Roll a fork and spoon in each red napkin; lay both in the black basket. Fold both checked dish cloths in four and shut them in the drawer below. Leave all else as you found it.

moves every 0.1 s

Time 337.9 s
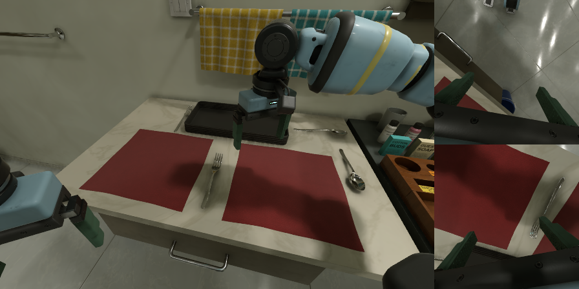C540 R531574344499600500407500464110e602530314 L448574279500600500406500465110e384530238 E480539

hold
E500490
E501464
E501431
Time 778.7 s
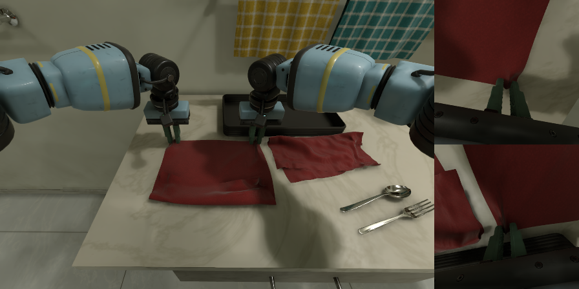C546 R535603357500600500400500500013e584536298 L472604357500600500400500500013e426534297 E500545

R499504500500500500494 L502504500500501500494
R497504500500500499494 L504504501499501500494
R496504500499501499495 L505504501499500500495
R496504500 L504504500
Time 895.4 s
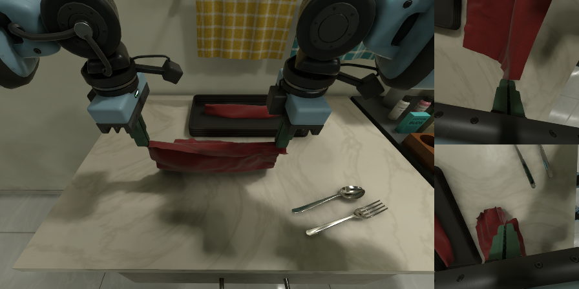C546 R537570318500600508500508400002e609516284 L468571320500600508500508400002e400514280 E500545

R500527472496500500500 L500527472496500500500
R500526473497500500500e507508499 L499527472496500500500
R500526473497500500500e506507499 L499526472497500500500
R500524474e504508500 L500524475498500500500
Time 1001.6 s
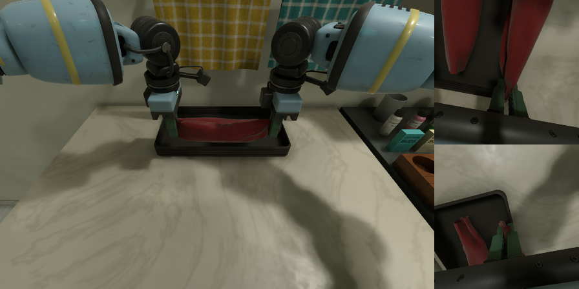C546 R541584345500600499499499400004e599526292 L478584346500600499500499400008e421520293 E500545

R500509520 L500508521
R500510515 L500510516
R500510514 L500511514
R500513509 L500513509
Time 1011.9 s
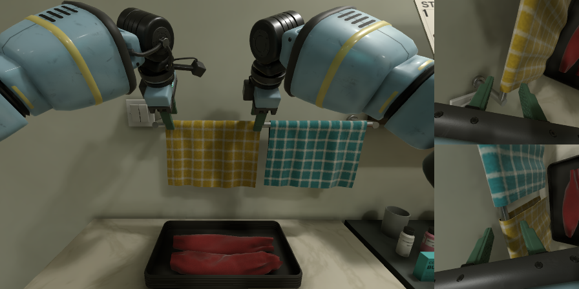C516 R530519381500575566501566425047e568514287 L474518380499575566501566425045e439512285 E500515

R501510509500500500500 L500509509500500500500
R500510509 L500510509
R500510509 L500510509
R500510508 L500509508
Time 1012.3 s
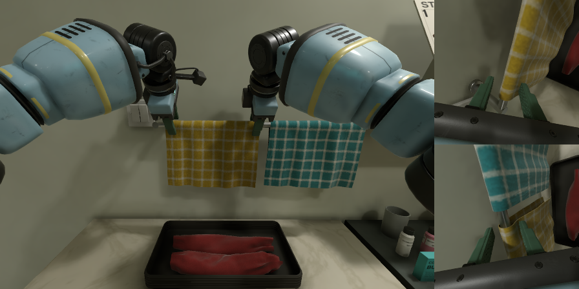C516 R530523385500575566501566425044e565516288 L473523384499575566501566425045e441515286 E500515

R500506505 L500506505
hold
hold
hold
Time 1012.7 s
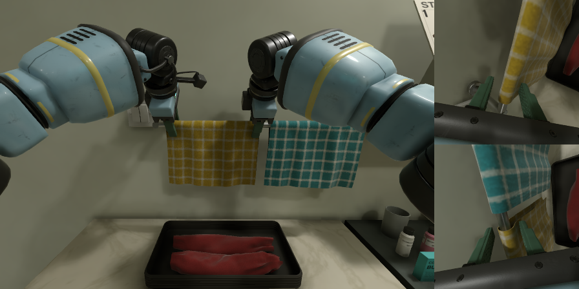C516 R530524386500575566501566425044e564517289 L474524385499575566501566425045e442516287 E500515

hold
hold
hold
hold
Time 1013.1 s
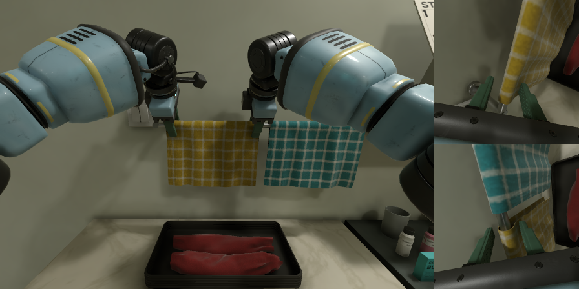C516 R530524386500575566501566425044e564517289 L473524385499575566501566425045e442516287 E500515

hold
hold
hold
hold
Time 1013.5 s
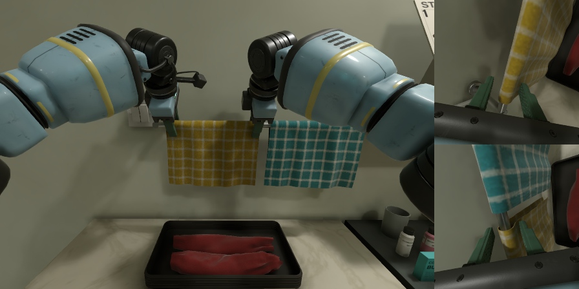C516 R530524386500575566501566425044e564517289 L473524385499575566501566425045e442516287 E500515

R500500500500500500497 L500500500500500500497
hold
hold
R500500500500500500497 L500500500500500500497
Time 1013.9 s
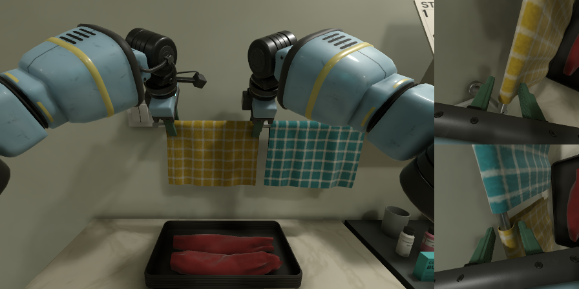C516 R530524386500575566501566425038e564517289 L473524385499575566501566425039e442516287 E500515

hold
L500500500500500500497
R500500500500500500497
L500500499500500500497
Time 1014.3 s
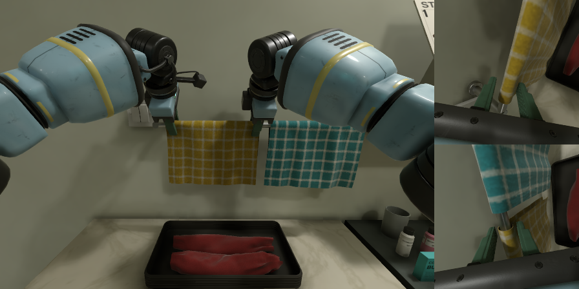C516 R530524386500575566501566425035e564517289 L473524385499575566501566425033e442516287 E500515

R500500500500500500497
L500500500500500500497
R500500500500500500497
hold
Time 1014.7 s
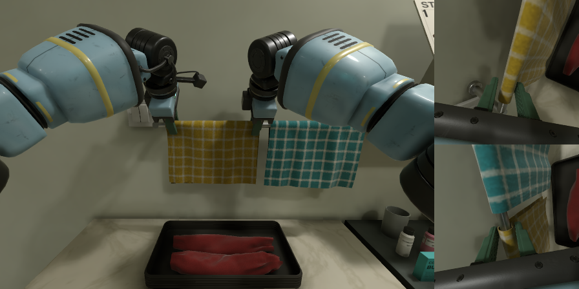C516 R530524386500575566501566425029e564517289 L474524385499575566501566425030e441516287 E500515

R500500500500500500497 L500500500500500500497
hold
R500500500500500500497 L500500500500500500497
hold
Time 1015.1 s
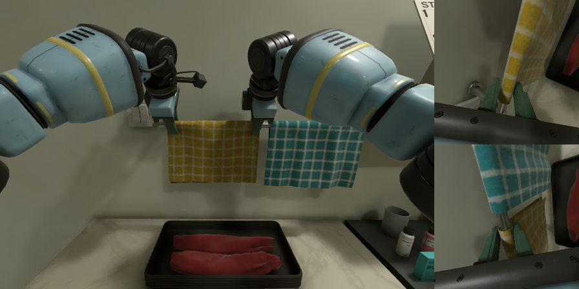C516 R530524386500575566501566425023e564517289 L474524385499575566501566425024e441516287 E500515

R500500500500500500497 L500500500500500500497
hold
R500500500500500500497 L500500500500500500497
hold
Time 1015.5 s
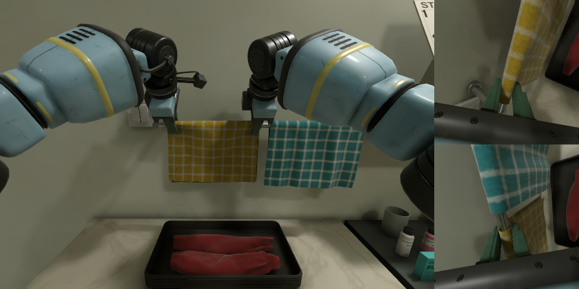C516 R530524385500575566501566425019e564517289 L474524384499575566501566425020e441516287 E500515

L499500501500500500497
R500500501500500500497
hold
hold
L500500501
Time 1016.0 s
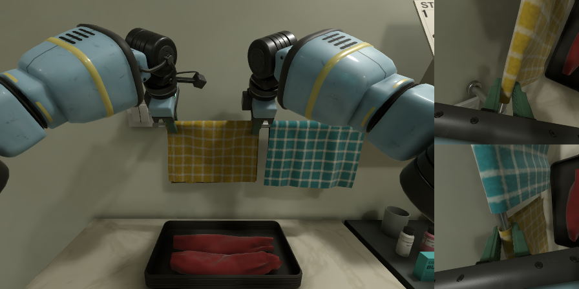C516 R530524385500576565501565424019e564517289 L473524384499576565501566424019e441516287 E500515

hold
hold
hold
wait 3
R500498500 L500499500
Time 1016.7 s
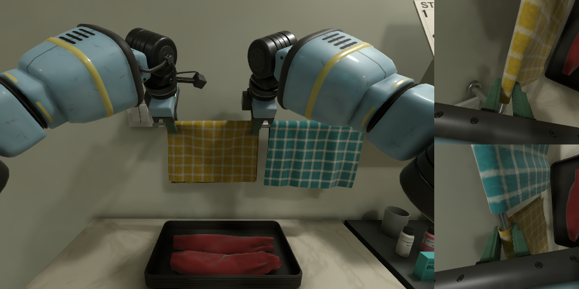C516 R530524385500576565501565424019e564517289 L474524384499576566501566424019e441516287 E500515

R500497499 L500497498
R500496498 L500496497
R500495497 L500496497
R500494496 L500496497
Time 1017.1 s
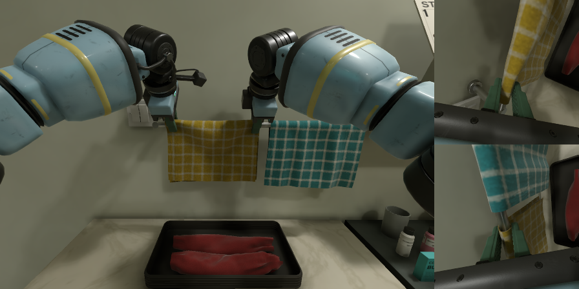C516 R530523384500576565501565424019e565516289 L474523383499576566501566424019e441515286 E500515

R500495496 L500496496
hold
R500497498
R500497499 L500499499
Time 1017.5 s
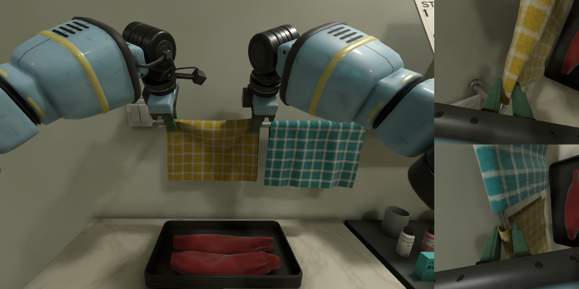C516 R530522383500576565501565424019e566516288 L474522383499575566501566425019e440514286 E500515

hold
hold
hold
hold
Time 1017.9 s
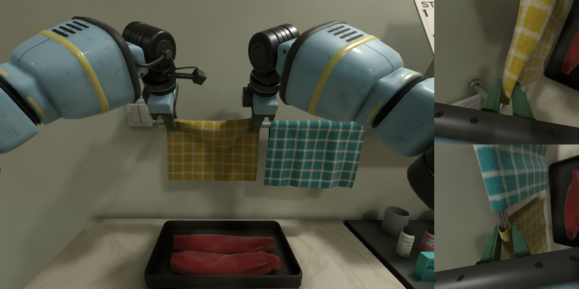C516 R530522383500576565501565424019e565516288 L474522383499575566501566425019e440514286 E500515

hold
hold
hold
hold
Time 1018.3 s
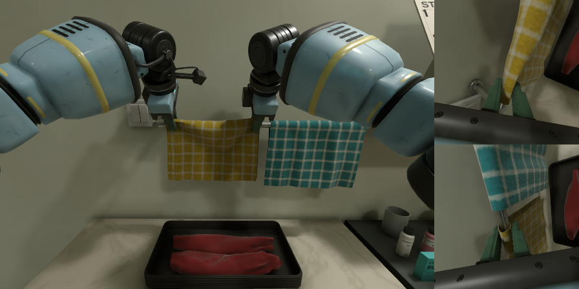C516 R530522383500576565501565424019e565516288 L474522383499575566501566425019e440514286 E500515

hold
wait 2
R500497499 L500498499
R500496498 L500497498
R500496498 L500496497
